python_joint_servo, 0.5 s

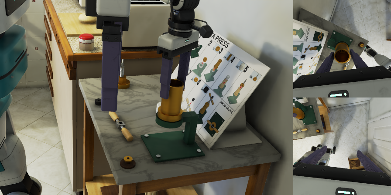R joints -15 130 25 106 -51 85 -152, 393 -344 372, 0 0 -100, 0 -100 0, 128. L joints 93 5 -95 59 -85 87 -166, 552 18 196, 0 0 -100, -65 -76 0, 68. Torso joints 387. Base. Camera 416 -943 658, 6 89 -45, 100 -3 8
right.servo_j([-0.264, 2.276, 0.438, 1.843, -0.894, 1.475, -2.651])
right.gripper.move(0.128)
left.servo_j([1.626, 0.087, -1.664, 1.035, -1.478, 1.526, -2.900])
left.gripper.move(0.068)
torso.move(0.387)
base.move(0.000, 0.000, 0.000)

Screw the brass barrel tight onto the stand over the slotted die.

left.servo_j([1.632, 0.082, -1.675, 1.029, -1.467, 1.520, -2.147])
